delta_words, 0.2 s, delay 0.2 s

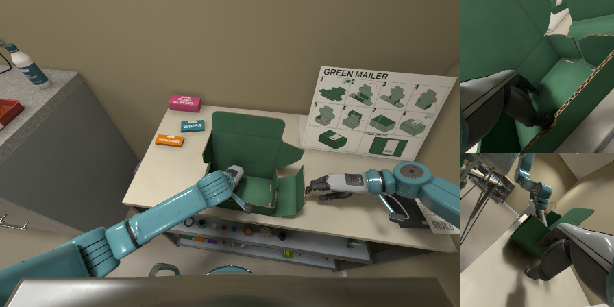R 259 551 242, -40 91 9, -89 -41 19, 25, tips 15 19 124, 15 74 125, 6 43 74. L 16 606 290, 1 100 1, -34 1 -94, 31, tips 18 -17 124, 15 -81 126, 6 -44 74. Base. Head 0 54. Camera 624, 0 81 58, 100 0 0

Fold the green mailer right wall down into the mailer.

R left 40 up 13 away 6 tipaway 1 tipleft 7 open 1t500500500i500500500m500500500 L left 3 down 11 near 2 tipleft 1 open 3t498504501i500502500m500500500 B500500500
